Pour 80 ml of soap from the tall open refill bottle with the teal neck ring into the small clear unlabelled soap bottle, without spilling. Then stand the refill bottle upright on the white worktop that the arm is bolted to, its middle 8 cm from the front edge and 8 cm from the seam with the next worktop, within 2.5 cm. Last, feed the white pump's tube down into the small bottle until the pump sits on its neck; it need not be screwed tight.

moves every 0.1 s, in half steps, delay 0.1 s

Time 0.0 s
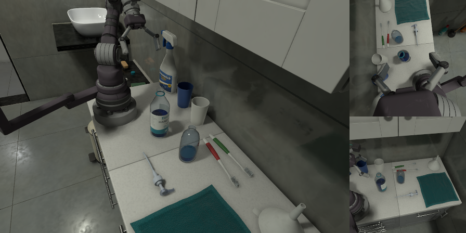C540 R480560391532579448419495442092e448542449

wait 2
R504502498504502498500
R510508492508506495500e495490492
R518514485513510489500e490484485
R526522481517516487500e486476477
R531530476523522486500e484470469
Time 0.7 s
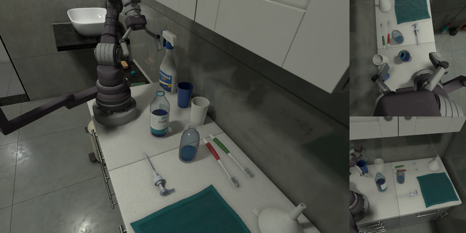C540 R481561390532580450417498444092e447541448

R535540472525528485500e483464459
R536550471526532488500e485460451
R536560471522536490500e487460443
R533570473518538497500e491460438
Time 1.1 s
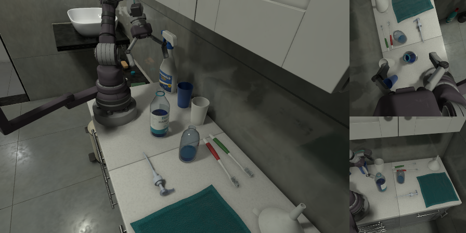C540 R486566386533584456411512456092e445536443

R526576476511538502500e496462432
R518578478503536507500e502466427
R510574483492532509500e509470426
R504566486484528511500e516476428
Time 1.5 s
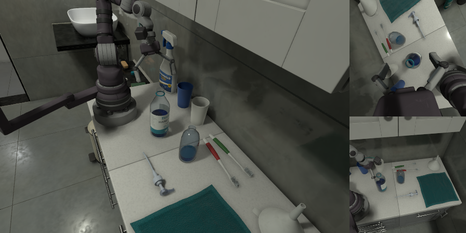C540 R491578381525587458404515475092e444530433

R500554488475520511500e523482430
R499540490468512511500e529486436
R501524491464504509500e535492442
R504510493462498505500
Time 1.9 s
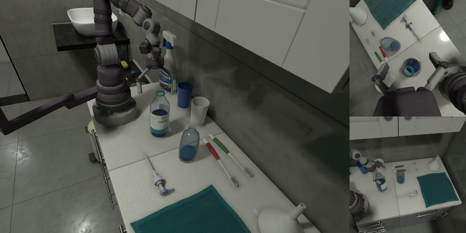C540 R491587379513584447401507487092e447526421

R508500495464494502500
R511492497468492499500
R513488498472490497500
R512488500479492497500
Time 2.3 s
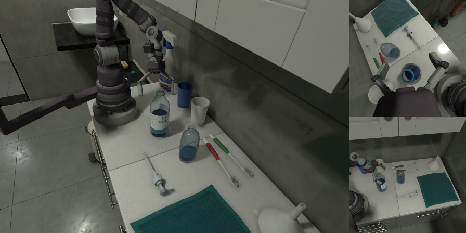C540 R492588378513572432401502484092e452526414

R509492501486492496500
R504496500492496498500
hold
hold
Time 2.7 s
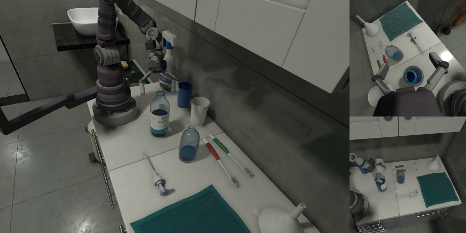C540 R494587378517565426402502479092e455526412

hold
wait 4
R501504503503502499500
R500510507507504500500
R500522512514508499500
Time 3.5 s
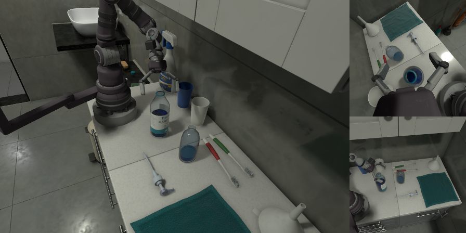C540 R494587379517565426402502479092e455526411

R501532517521512501500
R501544526528516500500
R499552532532520501500
R499558537537526501500
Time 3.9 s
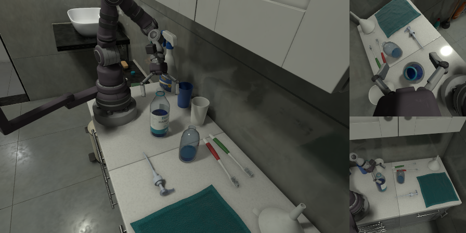C540 R494591381513571431401504485092e457527409

R500562539537530504500
R501560540536534506500
R503558537533536508500
R503556530524540510500
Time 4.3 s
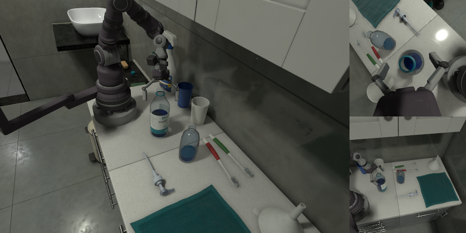C540 R494599386505582443400505498092e464530404

R504552521516540512500
R500550512502540515500
R499544502491536518500
R495538492479528520500e565550528
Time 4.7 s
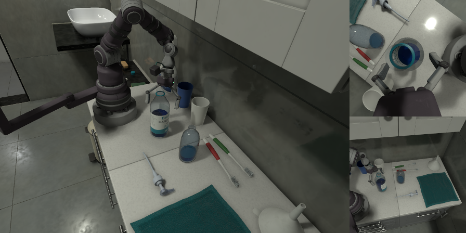C540 R494608390488589455402498522092e473536400

R492530486469520521500e558548544
R491520483461510518500e550544556
R491512483456502515500e542542563
R493504484452492513500e532538566
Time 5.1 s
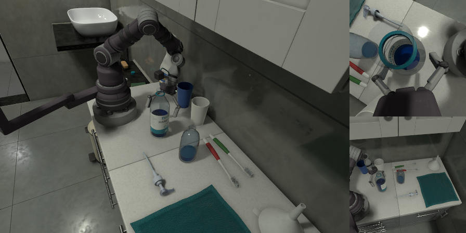C540 R493614389472580446407491535092e483544405

R494498487452486511500e524536568
R497494489454478507500e517532569
R500490493457474505500e511528567
R501488494458470503500e503524565
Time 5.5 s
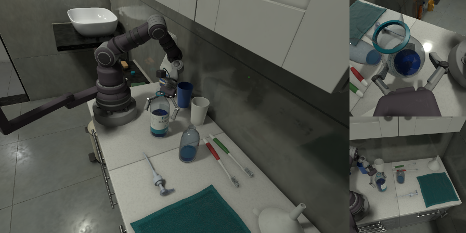C540 R492614387470564429406493533092e488549415

R502484497462470501500e498522562
R502484497468472499500e494518557
R502484497472476500492e491512550
R502488497479482499500e490510540
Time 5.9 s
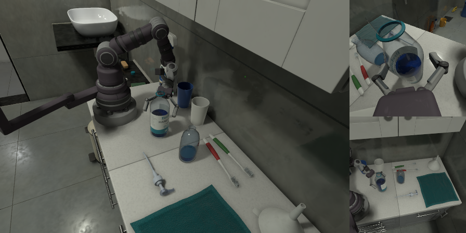C540 R493612386483545412402498518092e488553424

R501490498485486498500e491506530
hold
hold
hold
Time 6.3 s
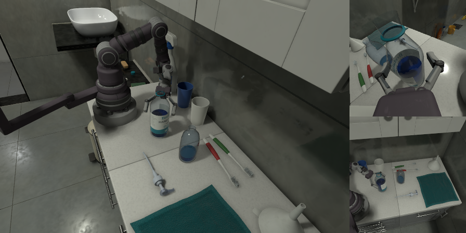C540 R493610386492536407400500509084e487554430

R500500500500500500462
hold
hold
hold
hold
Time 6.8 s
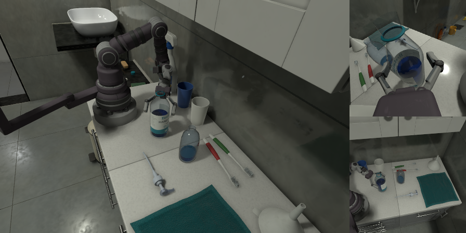C540 R493610386492536407400500508081e487554430

hold
hold
hold
hold
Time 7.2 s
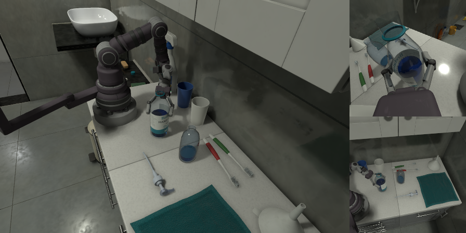C540 R493610386492536407400500508065e487554430

hold
R501494498
R500488496
R502478489499498502500
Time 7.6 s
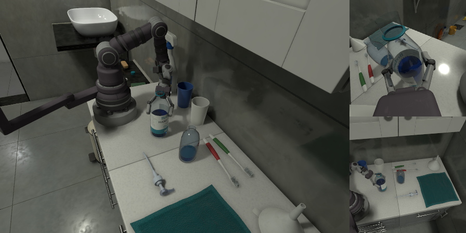C540 R493610386492536407400500508064e487554430

R503472483497496505500
R504468474496492511500
R505466465492488516500
R505470456491482523500
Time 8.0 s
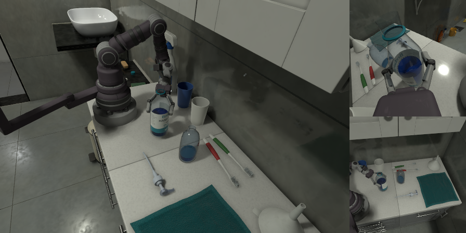C540 R493607384493535407400498507064e486551429

R507478450490478529500
R507486446488474535500e504502493
R506492443486472538500e507510497
R505494442487470541500
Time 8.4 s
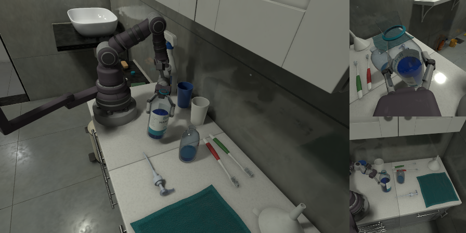C540 R494603376498529404401485497064e486550427

R506494440486468543500
R506494440486468543500
R506496440486468543500e515524486
R506496443486468543500e515526490
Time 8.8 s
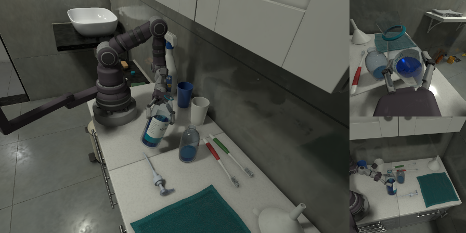C540 R495602367508523403409463483064e488552425

R507496446486468543500
R509496450486468543500
R512496453484468542500
R515498455484468542500
